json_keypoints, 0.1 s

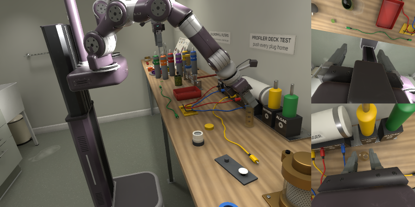R 614 -401 958, 57 0 -82, 0 -100 -1, 36. L 362 200 1169, 0 0 -100, 0 -100 0, 94. Base. Camera 187 -1103 1293, 7 93 -36, 98 -13 -13
{"right": {"points": [546.1, -401.6, 1057.2, 614.2, -373.1, 958.5, 614.0, -429.1, 958.1]}, "left": {"points": [362.1, 200.0, 1289.5, 361.9, 143.1, 1169.4, 362.0, 257.1, 1169.5]}, "base": [0.0, 0.0, 0.000]}

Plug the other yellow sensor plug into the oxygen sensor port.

{"right": {"points": [545.9, -402.1, 1036.3, 614.2, -373.8, 937.7, 613.9, -429.8, 937.4]}, "base": [0.2, 0.0, 0.000]}
